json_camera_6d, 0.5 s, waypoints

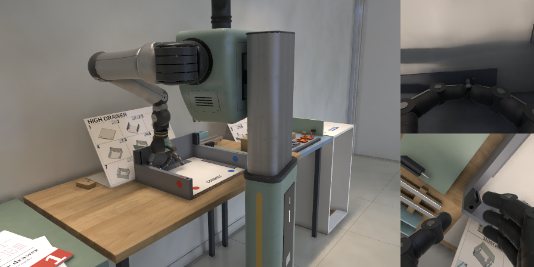R -5 -77 1602, 3 97 24, 1 24 -97, 36, tips 0 -28 145, 23 26 147, 0 26 146, -23 26 146. L -170 150 1447, -5 94 35, -78 18 -60, 3, tips 0 12 129, 23 -99 132, 0 -8 131, -23 -100 131. Base. Camera 521, -4 -97 -24
{"right": {"position": [-0.005, -0.077, 1.602], "rotation": [0.999, -0.034, 0.006, 0.014, 0.243, -0.970], "gripper": 0.036, "thumb": [0.000, -0.028, 0.145], "index": [0.023, 0.026, 0.147], "middle": [0.000, 0.026, 0.146], "ring": [-0.023, 0.026, 0.146]}, "left": {"position": [-0.170, 0.150, 1.447], "rotation": [0.630, 0.300, -0.716, -0.775, 0.182, -0.605], "gripper": 0.003, "thumb": [0.000, 0.012, 0.129], "index": [0.023, -0.099, 0.132], "middle": [0.000, -0.008, 0.131], "ring": [-0.023, -0.100, 0.131]}, "base": [0.000, 0.000, 0.000]}

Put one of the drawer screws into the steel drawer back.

{"right": {"position": [-0.005, -0.077, 1.602], "rotation": [0.999, -0.035, 0.005, 0.014, 0.243, -0.970], "gripper": 0.036, "thumb": [0.000, -0.028, 0.144], "index": [0.023, 0.026, 0.146], "middle": [0.000, 0.026, 0.146], "ring": [-0.023, 0.026, 0.146]}, "left": {"position": [-0.173, 0.151, 1.442], "rotation": [0.630, 0.300, -0.717, -0.775, 0.183, -0.605], "gripper": 0.000, "thumb": [0.000, 0.007, 0.125], "index": [0.023, -0.099, 0.132], "middle": [0.000, 0.000, 0.126], "ring": [-0.023, -0.100, 0.131]}, "base": [0.000, 0.000, 0.000]}
